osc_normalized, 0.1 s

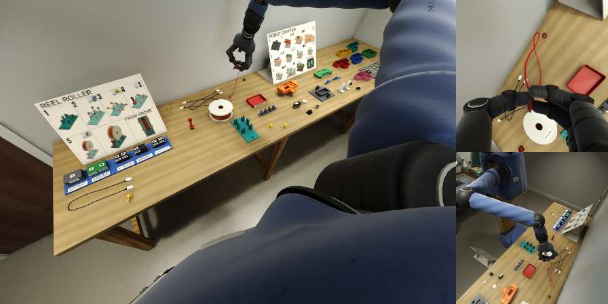R 894 -549 1067, 38 5 -93, -78 -52 -34, 0, tips 0 -13 160, 15 4 158, -15 11 161. Base. Camera 119 -45 1559, 50 -28 -82, -50 -87 0

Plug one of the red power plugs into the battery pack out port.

[0.024, 0.024, 0.166, -0.008, -0.081, -0.011, 1.00, 0.000, 0.000, 0.000, 0.000, 0.000, 0.000, 0.000, 0.000, 0.000, 0.000, 0.000, 0.000]
